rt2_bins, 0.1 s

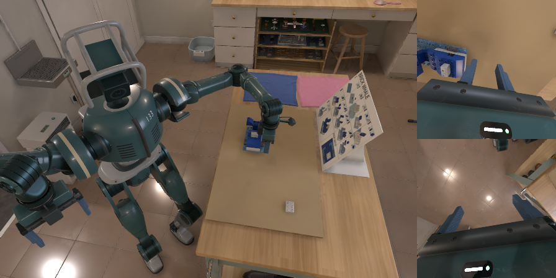R 340 -340 378, 0 0 -100, 0 100 0, 110. L 394 418 125, 0 -1 -100, 58 -82 0, 42. Base. Camera 854 -283 1008, -54 45 -71, 68 73 -5

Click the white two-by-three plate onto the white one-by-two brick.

0 128 128 128 128 128 128 0 149 118 128 129 129 128 112 128 128 128
